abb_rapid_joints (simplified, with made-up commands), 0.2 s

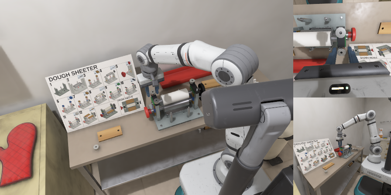R joints -29 10 106 0 64 -155, 461 219 924, 0 0 -100, -6 100 0, 33. Torso joints 319. Base. Camera -227 367 1697, 65 -11 -75, -28 -95 -10
MoveAbsJ [-28.7,10.3,105.7,-0.2,64.1,-154.9], v10, fine, tool0;
g_MoveTo 32.8;
Set_torso [318.8];
Set_base [0.0,0.0,0.0];

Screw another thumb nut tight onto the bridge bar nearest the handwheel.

MoveAbsJ [-28.9,10.5,105.6,-0.2,64.2,-154.7], v10, fine, tool0;
g_MoveTo 0.0;
